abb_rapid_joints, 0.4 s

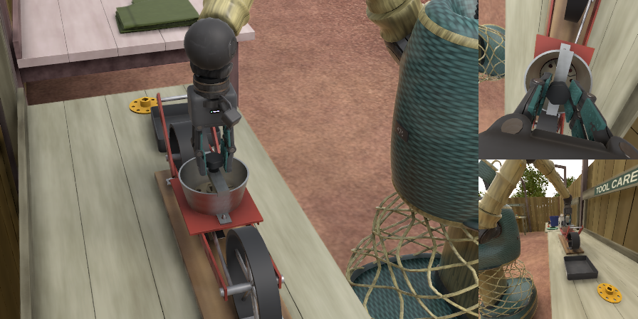R joints 144 0 45 94 -29 -62 145, 671 145 221, 0 0 -100, 100 -2 0, 35. Torso joints 437. Camera 857 1092 861, -20 -81 -55, -97 24 0
MoveAbsJ [143.8,0.3,45.4,94.4,-28.8,-61.9,144.6], vmax, fine, tool0;
g_MoveTo 34.6;
Set_torso [437.5];

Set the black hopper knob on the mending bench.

MoveAbsJ [136.7,6.3,55.2,94.6,-41.5,-67.4,104.6], vmax, fine, tool0;
g_MoveTo 25.0;
Set_torso [438.8];
